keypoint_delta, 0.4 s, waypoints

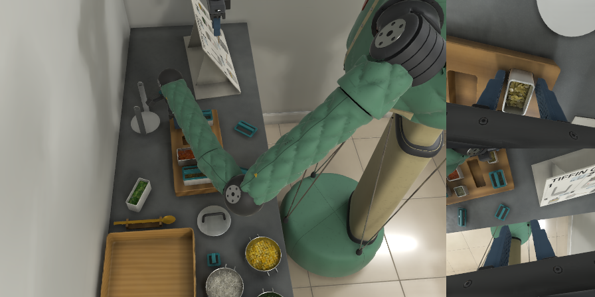R -28 816 1087, 0 100 0, -14 0 99, 30. L -184 1163 988, 1 100 0, -13 0 99, 45. Base. Camera 2017, 0 81 59, 100 1 0

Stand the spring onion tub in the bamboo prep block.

R500500500500500500500500500 L500492500499500505501500496 B500500500
